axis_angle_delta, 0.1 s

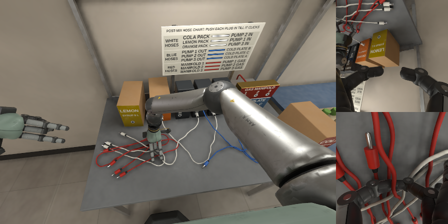R 519 32 14, -16 13 -98, -96 -25 13, 0, tips 0 -7 127, 23 90 139, 0 3 129, -23 85 142. L 492 390 333, 55 -39 -74, 57 82 -1, 25, tips 0 22 129, 23 -101 130, 0 -21 130, -23 -101 131. Base. Camera 133 -7 740, 66 -9 -75, -13 -99 0

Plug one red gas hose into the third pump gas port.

right position: -0.2 0.1 2.5; rotation: 0.35 -0.89 0.30 0.2; thumb: 0.0 1.8 -1.4; index: 0.0 -0.4 0.2; middle: 0.0 -2.8 -2.5; ring: 0.0 0.3 -0.2
left position: 0.0 0.0 0.0; gripper: 2.5; thumb: 0.0 0.0 0.0; index: 0.0 -0.1 -0.1; middle: 0.0 0.0 0.0; ring: 0.0 -0.3 -0.3
base: 0.0 0.0 0.0
